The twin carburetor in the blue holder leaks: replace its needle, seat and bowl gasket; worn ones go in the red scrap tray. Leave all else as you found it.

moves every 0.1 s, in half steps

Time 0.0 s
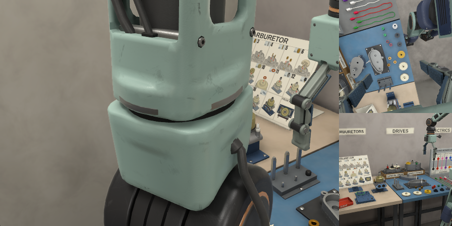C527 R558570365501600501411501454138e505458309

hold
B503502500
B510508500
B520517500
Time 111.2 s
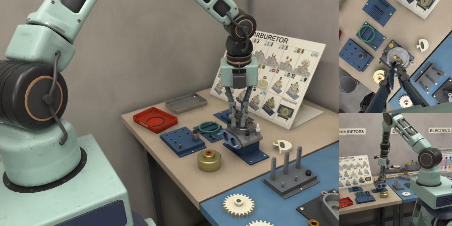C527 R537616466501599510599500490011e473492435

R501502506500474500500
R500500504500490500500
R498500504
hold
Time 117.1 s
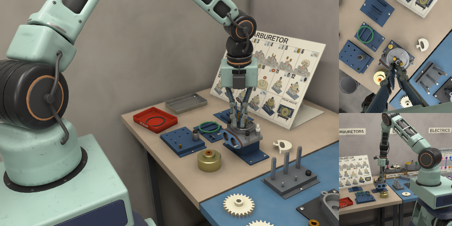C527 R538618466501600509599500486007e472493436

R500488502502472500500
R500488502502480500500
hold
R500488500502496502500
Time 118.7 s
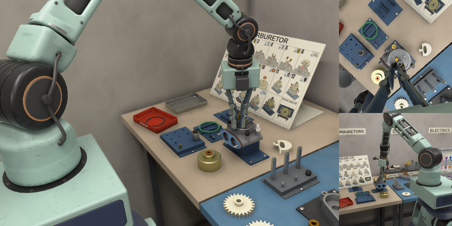C527 R538619467500599510600500498011e475493435

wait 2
R500502502500500500495
R500502502500500500495
R500502502500500500495
hold
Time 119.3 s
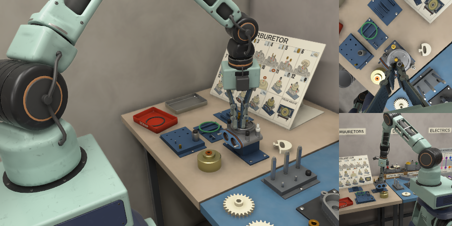C527 R538619467500599510600500498008e475493435

hold
hold
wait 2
R498496498500512502500
R497490494500522502500
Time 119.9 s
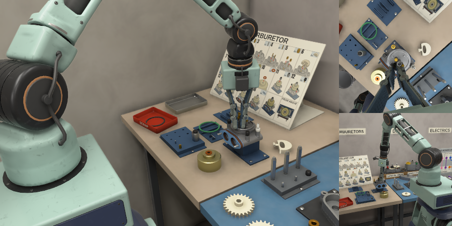C527 R538619466501599510600500494008e474493435

R497488494500522500500
R497488494500518500500
hold
R500488496500502502500
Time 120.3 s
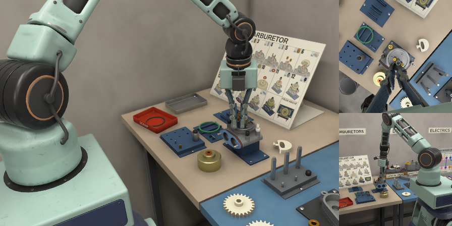C527 R538619466502599510599499483007e473493436

R500488496500490502500
R500486498500480502500
R500486498500478500500
R500488498502482500500
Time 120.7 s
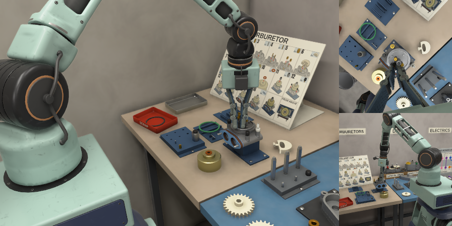C527 R538618466501600509600500495008e474493435

R500488498502490502500
hold
hold
hold
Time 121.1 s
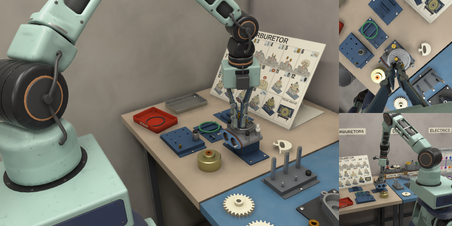C527 R538618466500600510600500499007e474493434

R498490498500512500500
R498488500500524500500
R498488500502524500500
R500488500502518500500
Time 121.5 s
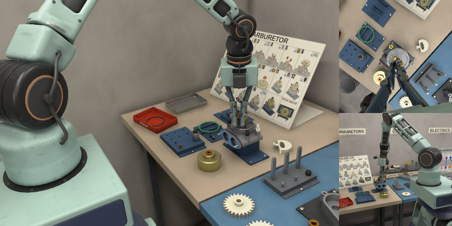C527 R538616466502599510599500484007e473492435

hold
hold
R500500500500488500500
R500498502500476500500
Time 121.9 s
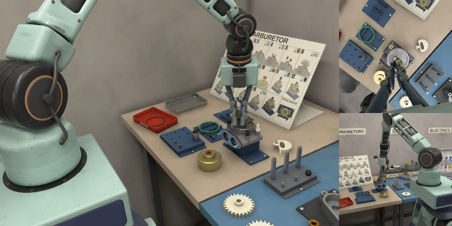C527 R538616466502599510599500488007e472492435

R500498502500474502500
R500498502500480502500
R500498500500490500500
hold
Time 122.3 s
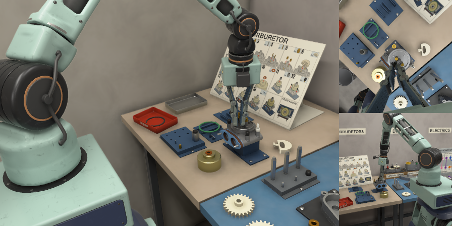C527 R538616466500600510600500500007e474492434

hold
R498490500502502500500
R498482500502504500500
R500470500500504500500
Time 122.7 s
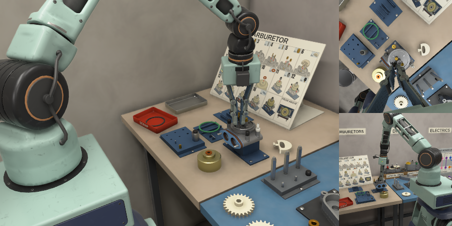C527 R538614466500599510600500498007e474492434

R500464498500504500500
R500470498
R500472498
R500480498
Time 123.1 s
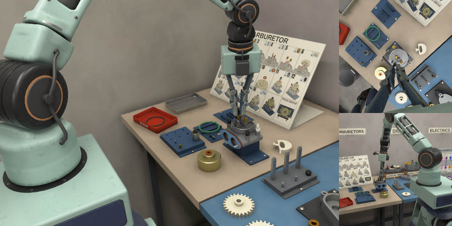C527 R538607466500599510600500496007e471488432

hold
R500500500
hold
R496500502
R485500514500498500500
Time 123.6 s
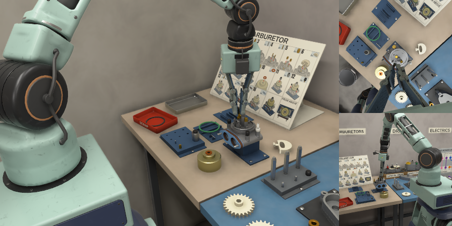C527 R537607466500599510600500496007e471488432

R473500527498494500500
R453502546498488500500
R437502562498484500500
R427502567498482498500
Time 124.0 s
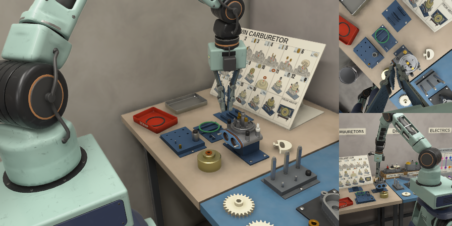C527 R528607475499600509600500504007e465488435

R424504571498482500500
R425506569498482500500
R427508569498482500500
R427510569498482500500
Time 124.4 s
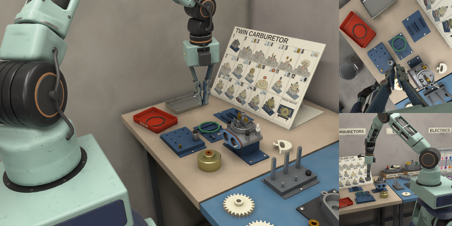C527 R511608491499600507598500518007e456489441

R426512571498482500500e470516524
R426514571500482500500
R427518569500482500500
R425524569500482500500
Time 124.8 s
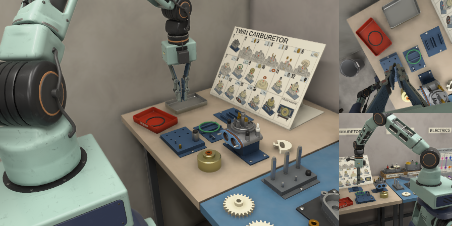C527 R495612506498600506595500532007e449494446

R429530567498482500500
R433536564498482500500
R436546560500482498500
R442560553500482498500
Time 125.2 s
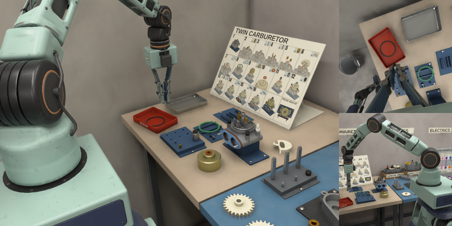C527 R480620520498600503590500544007e443503454

R455568543500482500500
R473562527500486500500
R485550514500490500500
R494526505
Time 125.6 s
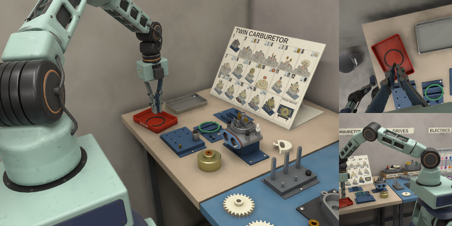C527 R473633527498600502584501554007e441515460

hold
hold
hold
R495518507
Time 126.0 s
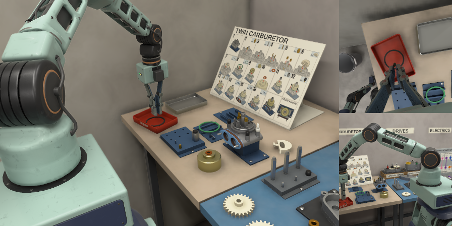C527 R473634527498600502584500554007e441515460

R491534511
R493540509
R496530502
R500516500
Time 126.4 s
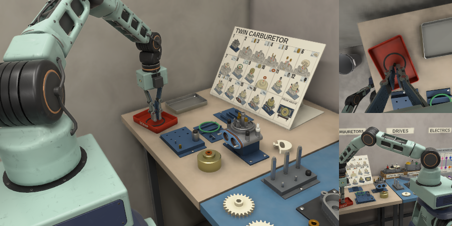C527 R471641528498600502584501554007e442521462

R500506500
hold
hold
R500504500500500500507
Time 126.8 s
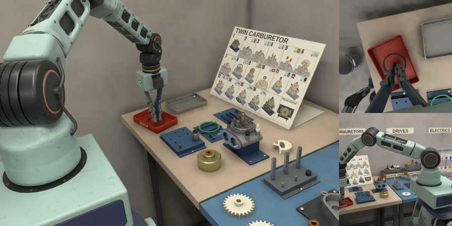C527 R471641528498600502584500554007e442521462

hold
hold
hold
hold
hold
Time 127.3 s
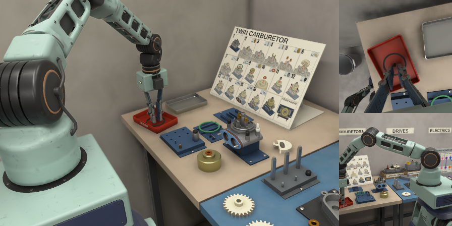C527 R471642528498600502584500554014e442522462

R500476500
R501454494500500500497
R514450466500502498500
R526464433498504498500
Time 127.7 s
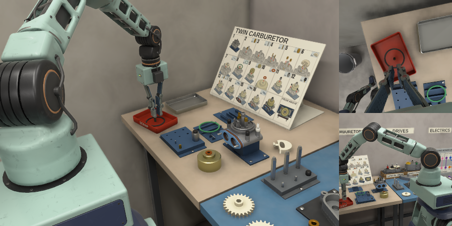C527 R473633523499600503585500553011e441514459

R536478413498504500500
R541488403498506500500
R543496398498506498500
R543498398496506498500
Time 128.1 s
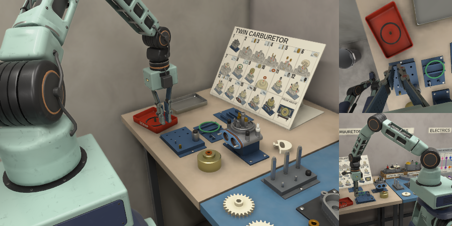C527 R482631502500600502587499550011e444501452

R539502403e533464470
R538508409496504500500
R528514430498504500500
R519516454498504498500
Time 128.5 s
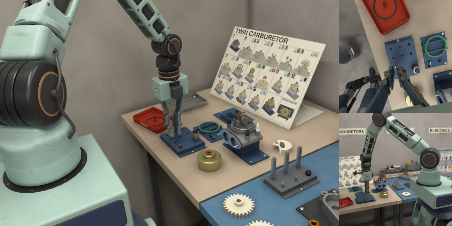C527 R490633485500600501588500547011e451495447

R509512477
hold
hold
hold
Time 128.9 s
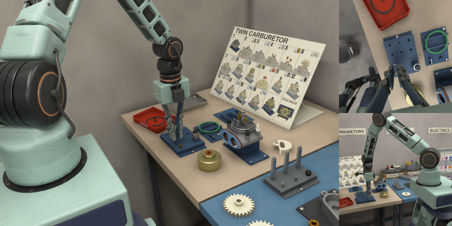C527 R490634483500600500589500547011e452495446

R498510502
R498520500
R500526500
R500524500
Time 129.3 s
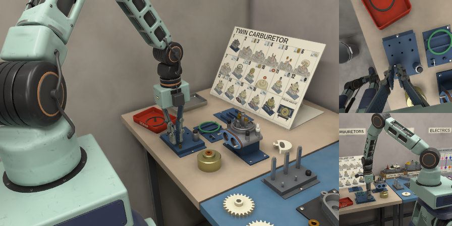C527 R490639483500600500589500546011e453497448

R500514502
hold
R500500500
R500500498500500500489
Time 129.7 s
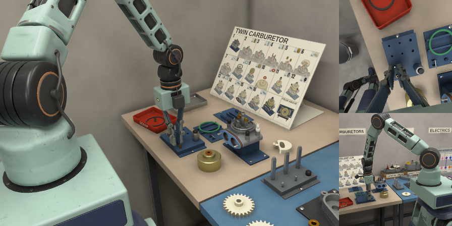C527 R490640483500600500589500546011e453498449

hold
R500500500
hold
hold
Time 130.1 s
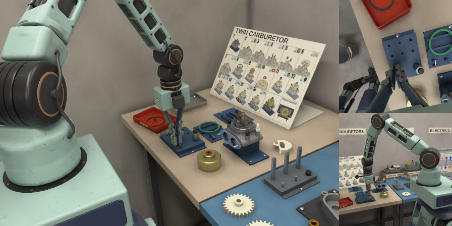C527 R490640483500600500589500546003e453498449

hold
hold
hold
R500486500
R500472500
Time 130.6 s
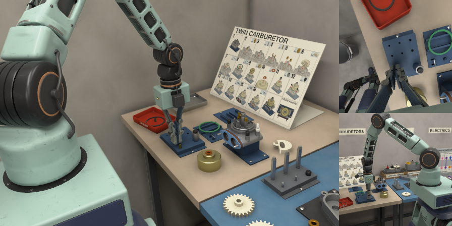C527 R490638483500600500589500546003e453498448

R502464496
R505466489
R512478479
R515494470
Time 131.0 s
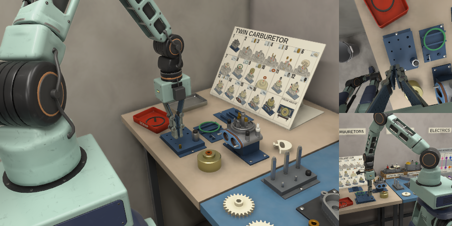C527 R492632480500600500588500547003e452493445

R513506472
R510512481
R507516491
R502520496
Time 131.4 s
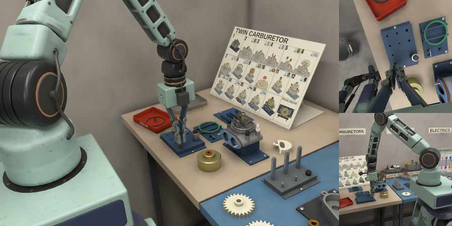C527 R494635476500600500589500546003e455493444

R500518500
R500516500
R500510500
hold
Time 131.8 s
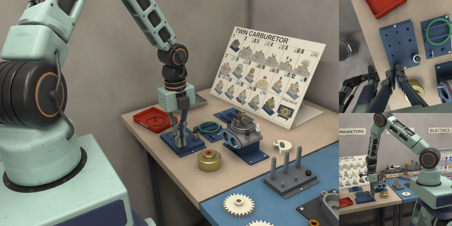C527 R494638476500600500589500546003e456495446

hold
hold
R500500500500500500510
R500500500500500500506
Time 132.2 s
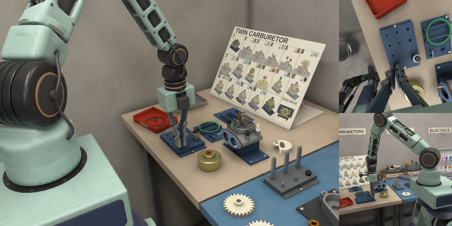C527 R494638476500600500589500546009e456495446

hold
hold
hold
hold
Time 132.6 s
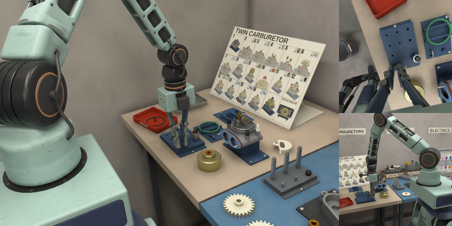C527 R494638476500600500589500546012e456495446

hold
R503500494511500507500
R505500489519500512500
R507498491
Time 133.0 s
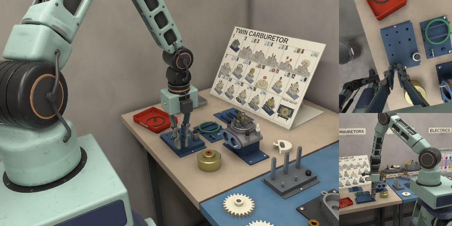C527 R495638475495600508589500546012e463493441

R502498498504500502500
hold
hold
hold
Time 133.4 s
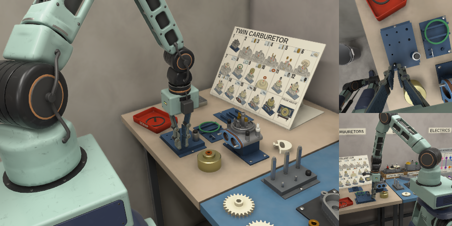C527 R495637475496600509589500546012e465492439

hold
R500508500
R502516498500500500496
hold
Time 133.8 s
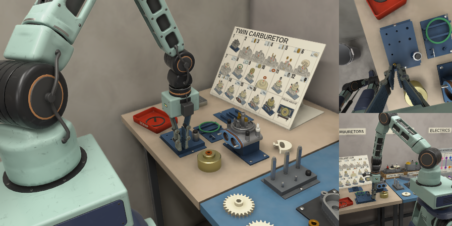C527 R495640475495600509589500546008e466493440

R502504500
hold
hold
hold
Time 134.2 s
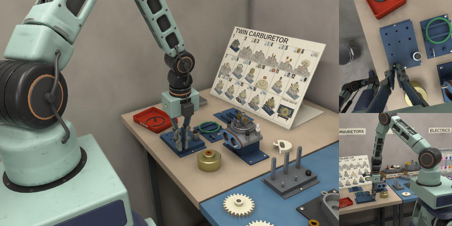C527 R495640475495600509589500546008e466494440

R502494500
R502480500500502500500
R504452500500512500500
R510426499500522500500
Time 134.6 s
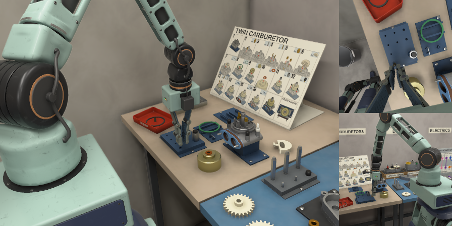C527 R496632475496599509591500541008e464490438

R526412495500528500500e470450465
R543408491500532500500
R565422486500534500500
R579436485498534500500
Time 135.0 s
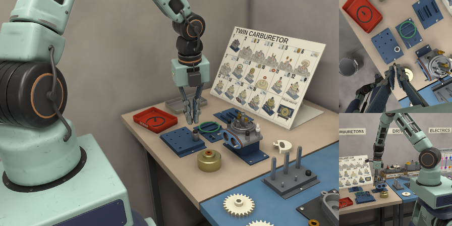C527 R506614472498599511598500518008e459481431

R592454481498534500500
R600470480500534500500
R602484478500534500500
R596494481500532500500
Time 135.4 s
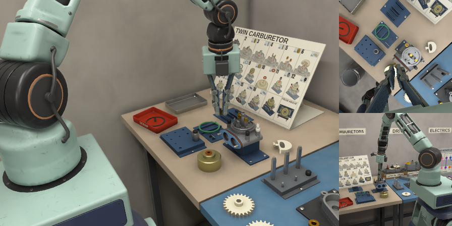C527 R528608468500599510600500492008e464483431

R577502485500526500500
R553506488500518498500
R524504495
R508502499
